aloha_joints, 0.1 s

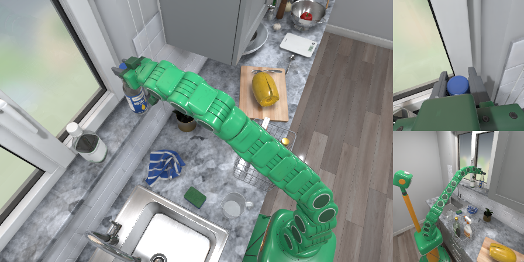R joints 47 11 -19 1 23 21 15, 874 -91 606, 92 -20 -34, -21 -98 0, 34. Camera 395 293 1169, 24 -43 -87, -89 -45 -2
[0.821, 0.189, -0.329, 0.014, 0.408, 0.359, 0.269, 0.36]

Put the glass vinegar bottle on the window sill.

[0.718, 0.225, -0.320, 0.004, 0.171, 0.363, 0.390, 0.26]
